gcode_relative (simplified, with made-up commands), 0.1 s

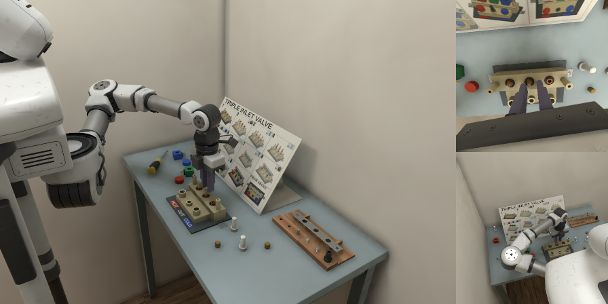R 595 4 80, 0 1 -100, 14 -99 -1, 20. Base. Camera 208 -750 646, 46 75 -47, 86 -51 1

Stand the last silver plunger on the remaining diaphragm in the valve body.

G91 G1 X9.3 Y-14.4 Z2.8 A0.0 B0.0 C-3.5 S20.1
